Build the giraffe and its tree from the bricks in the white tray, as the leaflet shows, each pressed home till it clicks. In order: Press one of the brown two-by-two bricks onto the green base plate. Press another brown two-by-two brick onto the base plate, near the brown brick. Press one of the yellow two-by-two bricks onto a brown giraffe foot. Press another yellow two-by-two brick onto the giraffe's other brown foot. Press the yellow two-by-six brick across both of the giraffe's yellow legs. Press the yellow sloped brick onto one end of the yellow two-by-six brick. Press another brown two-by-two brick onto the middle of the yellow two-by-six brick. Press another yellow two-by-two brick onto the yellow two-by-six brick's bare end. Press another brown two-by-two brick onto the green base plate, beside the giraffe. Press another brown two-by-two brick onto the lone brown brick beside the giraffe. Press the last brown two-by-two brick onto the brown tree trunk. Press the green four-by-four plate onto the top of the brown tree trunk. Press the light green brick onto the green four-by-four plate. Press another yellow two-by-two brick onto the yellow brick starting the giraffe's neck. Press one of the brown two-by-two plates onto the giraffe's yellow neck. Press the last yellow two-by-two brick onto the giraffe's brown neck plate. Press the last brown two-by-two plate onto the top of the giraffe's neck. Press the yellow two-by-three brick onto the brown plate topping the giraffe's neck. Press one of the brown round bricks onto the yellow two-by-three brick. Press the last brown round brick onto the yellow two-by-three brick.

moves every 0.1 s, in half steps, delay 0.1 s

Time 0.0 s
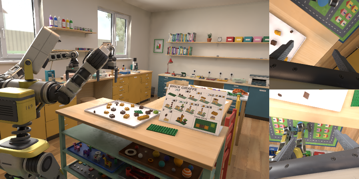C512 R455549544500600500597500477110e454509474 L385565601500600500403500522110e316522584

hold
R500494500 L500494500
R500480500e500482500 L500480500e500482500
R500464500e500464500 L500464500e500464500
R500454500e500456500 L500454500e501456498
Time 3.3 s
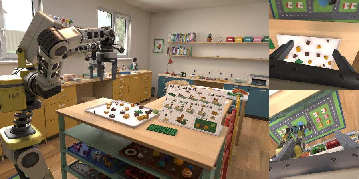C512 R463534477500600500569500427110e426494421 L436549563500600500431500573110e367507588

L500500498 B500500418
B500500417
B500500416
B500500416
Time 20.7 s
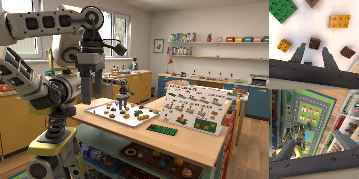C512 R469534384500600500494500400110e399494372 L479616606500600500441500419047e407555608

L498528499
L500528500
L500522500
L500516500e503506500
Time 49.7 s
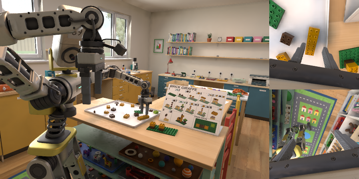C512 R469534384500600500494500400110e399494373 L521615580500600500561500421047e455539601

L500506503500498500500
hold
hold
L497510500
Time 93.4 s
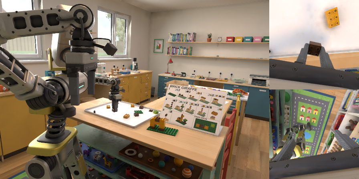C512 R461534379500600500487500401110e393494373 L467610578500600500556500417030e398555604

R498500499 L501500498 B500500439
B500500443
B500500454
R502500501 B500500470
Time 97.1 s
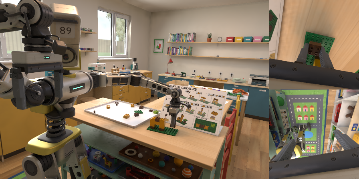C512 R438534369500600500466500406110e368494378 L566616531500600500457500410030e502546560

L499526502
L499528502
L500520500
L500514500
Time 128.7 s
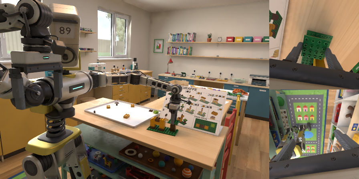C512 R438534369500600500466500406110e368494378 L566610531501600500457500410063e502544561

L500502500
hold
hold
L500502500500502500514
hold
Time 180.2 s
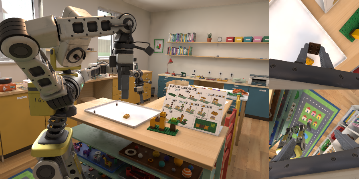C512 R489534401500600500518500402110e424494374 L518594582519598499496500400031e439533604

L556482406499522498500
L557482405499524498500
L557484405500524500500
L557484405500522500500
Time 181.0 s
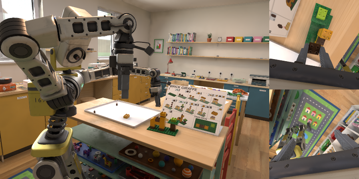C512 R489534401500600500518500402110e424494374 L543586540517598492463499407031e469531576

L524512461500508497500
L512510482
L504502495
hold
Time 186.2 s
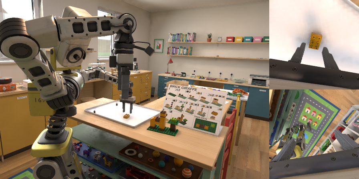C512 R489534401500600500518500402110e424494374 L489616587500600500407500538048e423544610

hold
L499510498
L498522497
L497530500
L500528500
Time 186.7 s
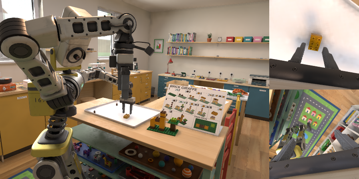C512 R489534401500600500518500402110e424494374 L488619586499600500407499538048e424544610

L500522500
L500514500
L500506500
L500502500
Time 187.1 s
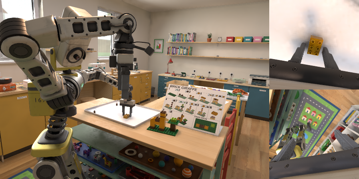C512 R489534401500600500518500402110e424494374 L488624586499600500407499538048e425545610

L500500500500500500460
L500500500500500500460
L500500500500500500463
hold
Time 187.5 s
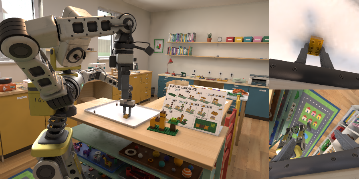C512 R489534401500600500518500402110e424494374 L488624586499600500407499538031e425546610

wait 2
L500476500
L503450498
L517432483499490498500
L536426467500476500500
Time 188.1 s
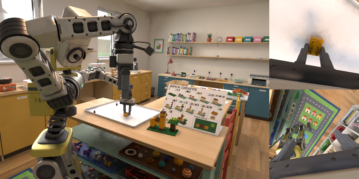C512 R489534401500600500518500402110e424494374 L489617586500600500407500536030e424544610

L551430454501462502500e556472482
L561442444500452500500e566466475
L563450440500450500500e573472468
L566454438500450500500
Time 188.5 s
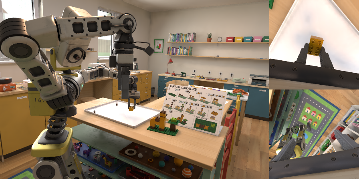C512 R489534401500600500518500402110e424494374 L499604577500600500401500512030e434539607

L568458437500448500500
L571462437499448498500
L569464435499448498500
L569466435500448500500
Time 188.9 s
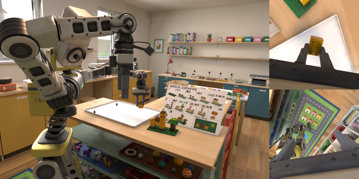C512 R489534401500600500518500402110e424494374 L514594563499600500404499473030e451534597

L571470434500448500500
L571474434500448500500
L571476434502450499500
L573478433500450497500
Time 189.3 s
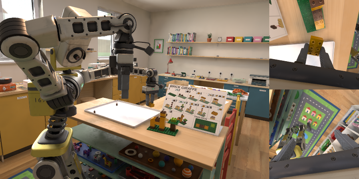C512 R489534401500600500518500402110e424494374 L529587549499600499422499437030e466531581

L569484435500452497500
L562492443500456500500
L547502459500470500500
L530510473500484497500
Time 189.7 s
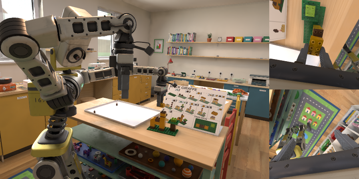C512 R489534401500600500518500402110e424494374 L544584534499600499450499414030e477532559

L515508490500494497500
hold
L500502500500500500500
hold
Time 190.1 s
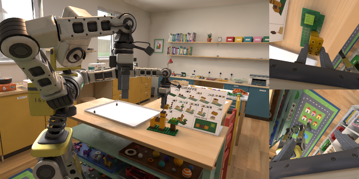C512 R489534401500600500518500402110e424494374 L548585531500600499456499410030e479534551

L500502500
L502512499
L502522499
L502522499
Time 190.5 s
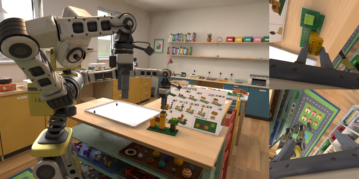C512 R489534401500600500518500402110e424494374 L548587531500600499456499410030e479534551

L501514502
L500510500
L500510500
L500512500
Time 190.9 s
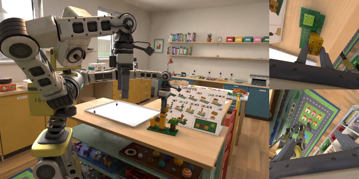C512 R489534401500600500518500402110e424494374 L549590531500600499456499410030e479536551

L500516500
L500520500
L500522500
hold
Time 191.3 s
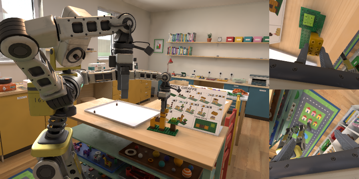C512 R489534401500600500518500402110e424494374 L549591531500600499457499410030e479537551

hold
L500510500
L500504500
hold
hold
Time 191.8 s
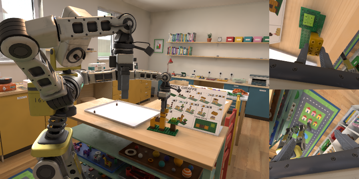C512 R489534401500600500518500402110e424494374 L549591531500600499457499410030e479537551

L500504500500500500514
hold
hold
hold
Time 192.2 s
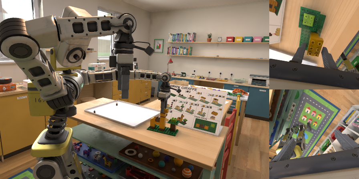C512 R489534401500600500518500402110e424494374 L549592531500600499457499410044e479537552

hold
L500498500
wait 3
L500476500
L498448504
L488430518
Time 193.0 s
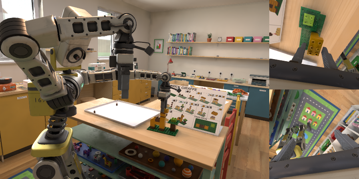C512 R489534401500600500518500402110e424494374 L549590531500600499457499410044e479536551

L475428537501502502500
L458454562501506502500
L447490580500510500497e454476607
L443514588498510501500
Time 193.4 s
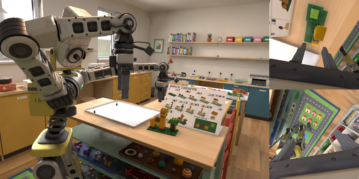C512 R489534401500600500518500402110e424494374 L543576539500600500455500411044e475528561

L440524588498508501500
L440526585500508500500
L441526586501510502500
L443528585500510503500
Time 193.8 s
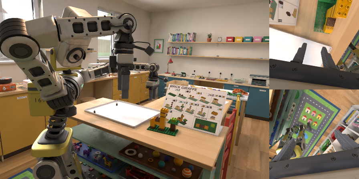C512 R489534401500600500518500402110e424494374 L530580558501600500448500414041e463528584

L443528585498508501497
L443528585500508500500
L443526585501510502496
L443528585501510502500
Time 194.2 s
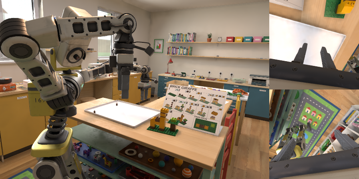C512 R489534401500600500518500402110e424494374 L518586577500600499443500418038e448532598

L443528585500510500500e434514538
L441526586500508500500e435512532
L441526586500508500500
L443528585501510502500
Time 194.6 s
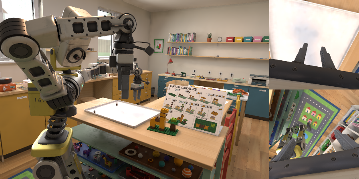C512 R489534401500600500518500402110e424494374 L505592596500600499437500423036e433535607

L443528585501510502496
L444526587500508500500
L443526585500508500500
L443528585500510500500
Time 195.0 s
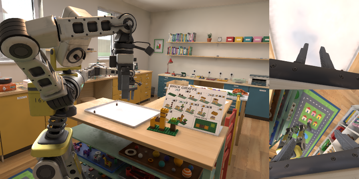C512 R489534401500600500518500402110e424494374 L492598615500600499431500427032e420540611

L443528585501510502500
L443526585501508502500
L443528585502508499500
L443528585502510499500
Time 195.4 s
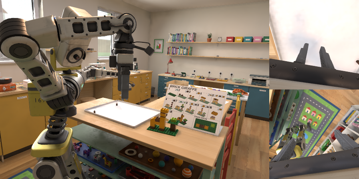C512 R489534401500600500518500402110e424494374 L479604634499600500426499432032e411543612

L445528584500510500500
L448530579500508500500
L454532570501506502500
L467530551501506502500
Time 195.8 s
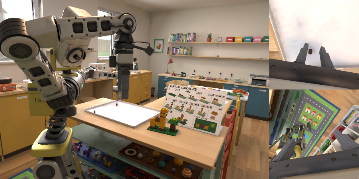C512 R489534401500600500518500402110e424494374 L467611652500600499422500438032e408545612

L481526531502504499500
L490516514
hold
hold
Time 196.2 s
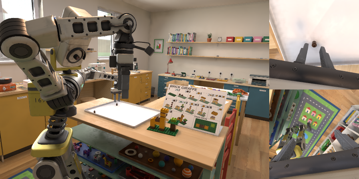C512 R489534401500600500518500402110e424494374 L462616660500600500420500440032e410546612

hold
hold
L499510498
L499522498
L500530500
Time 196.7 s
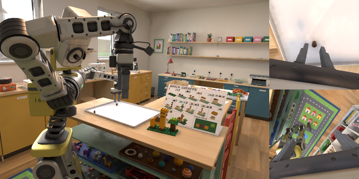C512 R489534401500600500518500402110e424494374 L462617660500600500420500440032e410546612

L500528500e514500502
L500522500
L500514500
L500508500
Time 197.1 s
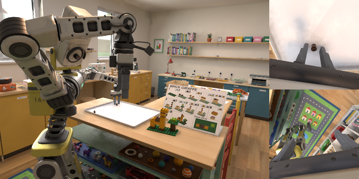C512 R489534401500600500518500402110e424494374 L462623660500600500420500440032e412547612

hold
hold
L500500500500500500467
hold
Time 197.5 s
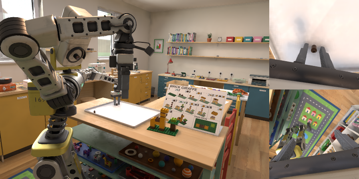C512 R489534401500600500518500402110e424494374 L462624660500600500420500440032e412547612

hold
hold
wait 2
L500474500
L504446495
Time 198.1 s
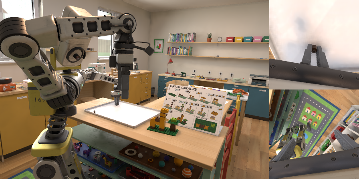C512 R489534401500600500518500402110e424494374 L462624660500600500420500440014e412547612

L518432470500506500500
L535434443500512500500
L548448423498518501500
L555462416498520501500
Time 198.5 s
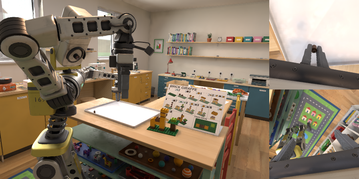C512 R489534401500600500518500402110e424494374 L466611653501600501418501443014e407544612

L559472411500522500500
L558476409500524500500
L558478409498522501500
Re500502500 L560478408498522501500e541482495
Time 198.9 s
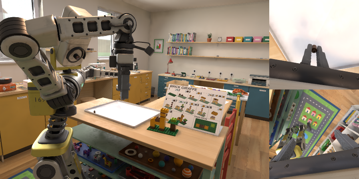C512 R489534401500600500518500402110e424494374 L478604634500600501409500458014e410543612

L560478408500522500500
L559474411500522500500
L558478409498522501500
L558478409499524498500
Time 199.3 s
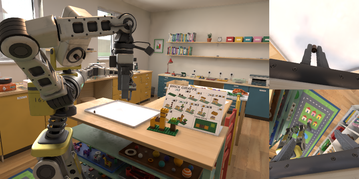C512 R489534401500600500518500402110e424494374 L492598614500600501403500474014e420540611

L558476409499524498500e562480480
L558476409500522500500e567476474
L559476411500522500500
L559476411499522498500
